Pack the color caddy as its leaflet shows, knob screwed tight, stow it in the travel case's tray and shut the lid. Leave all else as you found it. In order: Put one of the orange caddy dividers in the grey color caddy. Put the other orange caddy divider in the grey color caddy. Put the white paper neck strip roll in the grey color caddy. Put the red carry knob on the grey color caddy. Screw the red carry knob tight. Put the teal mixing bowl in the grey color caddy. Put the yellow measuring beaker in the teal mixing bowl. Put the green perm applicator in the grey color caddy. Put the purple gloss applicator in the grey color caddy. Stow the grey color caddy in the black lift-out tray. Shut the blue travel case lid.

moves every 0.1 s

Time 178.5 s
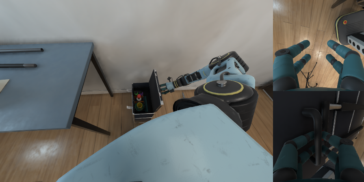C560 R550672349423564496564577504006t519488630i519510630m481511630r481489630e594568318 L381572207500600501596500527037t519526632i519474631m481474631r481526631e421536145 E468560

R493497499500500496500t500506498i500491496m500491496r500509496
R486494498500500491500t500509497i500487495m500487495r500513495
R476491497500500485500t500497501i500504502m500504502r500496502
R468489497501499481500t500496502m500505503e509479498
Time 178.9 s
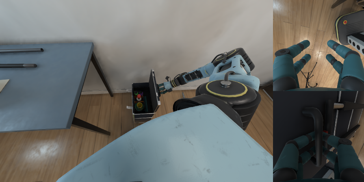C560 R546671349431572495572569503000t519491630i519507629m481508629r481493629e595564318 L381572207500600501596500527037t519526632i519474631m481474631r481526631e421536145 E468560

R465489498502500480500e505482500
R465491499502500480500r500497501e499487504
R464495500502500479500e487490514
R462499499502500477500e473489525
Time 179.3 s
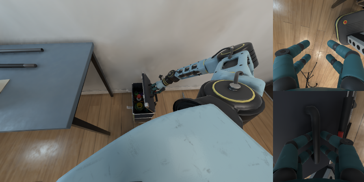C560 R535669348449586495586551505007t519488631i519511631m481511631r481488631e595560319 L381572207500600501596500527037t519526632i519474631m481474631r481526631e421536145 E468560

R460504499503500476500e458489534
R460509500503500475500r500501500e448492536
R463514501503501476500e441499534
R467519501503501477500r500502500e441508527
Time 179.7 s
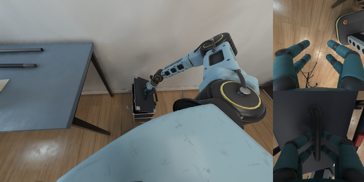C560 R523673347473596497596527506007t519488631i519512631m481511631r481487632e581557329 L381572207500600501596500527037t519526632i519474631m481474631r481526631e422536145 E468560

R474519501503501480500e450515518
R480517500503501484500r500503499e463516510
R486513500502500488500e473516505
R490510499501500491500t500502500e482513502
